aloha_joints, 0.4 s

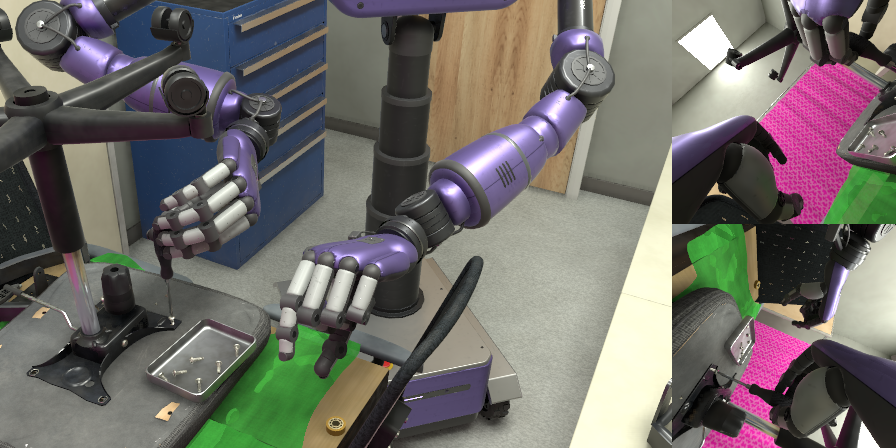R joints -3 69 -42 137 -39 -90 24, 535 -651 917, 33 -91 -27, 94 33 5, 26, tips 26 55 218, 37 107 219, 7 108 219, -21 102 213, -48 106 191. L joints 59 -15 -93 49 119 19 -68, 811 -475 847, 55 -51 -66, -27 64 -72, 45, tips 27 -33 218, 27 -131 220, 11 -76 130, -17 -70 116, -37 -68 104. Torso joints 507. Camera 1647 -705 1605, -81 26 -52, 29 96 2
[1.029, -0.267, -1.615, 0.850, 2.078, 0.330, -1.187, 0.27, 0.027, -0.033, 0.218, 0.027, -0.131, 0.220, 0.011, -0.076, 0.130, -0.017, -0.070, 0.116, -0.037, -0.068, 0.104, -0.052, 1.198, -0.733, 2.392, -0.688, -1.575, 0.417, 0.15, 0.026, 0.055, 0.218, 0.037, 0.107, 0.219, 0.007, 0.108, 0.219, -0.021, 0.102, 0.213, -0.048, 0.106, 0.191, 0.507]

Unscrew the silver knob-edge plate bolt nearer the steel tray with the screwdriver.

[1.029, -0.267, -1.615, 0.849, 2.080, 0.330, -1.188, 0.27, 0.027, -0.033, 0.218, 0.026, -0.131, 0.220, 0.011, -0.076, 0.129, -0.018, -0.071, 0.115, -0.037, -0.068, 0.104, -0.192, 1.486, -0.765, 2.401, -0.819, -1.331, 0.715, 0.06, 0.030, 0.082, 0.210, 0.036, 0.087, 0.212, 0.007, 0.100, 0.216, -0.021, 0.102, 0.213, -0.048, 0.106, 0.191, 0.507]
